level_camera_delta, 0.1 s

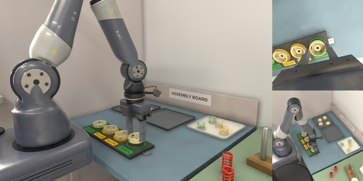R -12 313 678, 0 100 0, 65 0 -76, 54. Base. Camera 365, -1 23 97, 100 4 0

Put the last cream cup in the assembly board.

R499508499500500500498 B500500500
